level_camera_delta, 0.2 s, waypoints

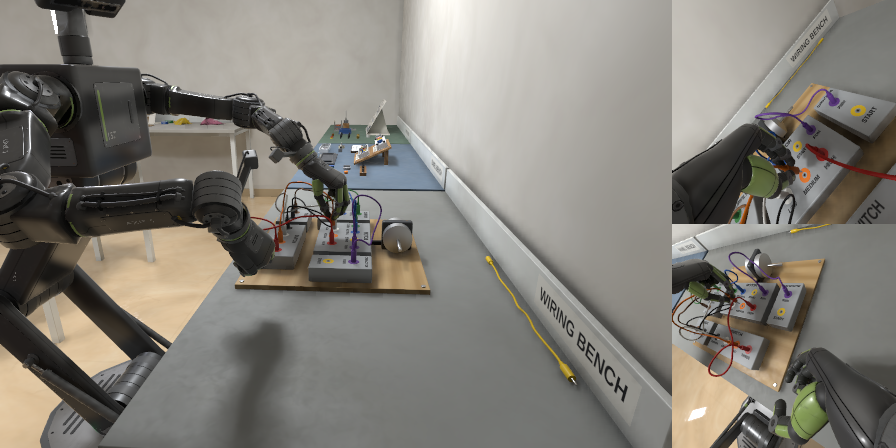R -185 309 730, -53 50 69, 79 58 19, 15, tips 18 26 107, 17 67 108, 6 44 74, -10 40 66, -21 39 59. L -10 314 975, 9 99 5, -94 6 32, 3, tips 16 -38 124, 24 -55 125, 7 -56 126, -10 -42 56, -22 -41 51. Base. Camera 407, 0 33 94, 100 0 0

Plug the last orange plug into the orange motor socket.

R500500500500500500501t500500499i501500500m500500500r500500499l500500500 L500501499502500500497t501487496i499505498m499508496r500500500l500500500 B500500500
